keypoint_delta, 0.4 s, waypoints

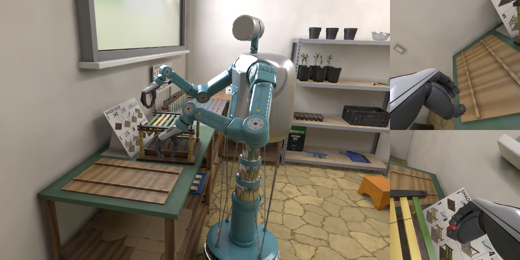R -261 376 1571, 0 100 0, -93 0 -38, 10, tips 15 37 124, 22 63 126, 3 61 126. L -107 474 1076, 0 100 0, 98 0 17, 28, tips 15 -25 124, 21 -68 125, 4 -68 125. Base. Camera 1456, 1 32 95, 100 -3 0

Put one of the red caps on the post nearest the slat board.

R490510379491500498509500506t500508497i500497499m501496498 L501501501504499501495499499t500500500i500500500m500500500 B500501500
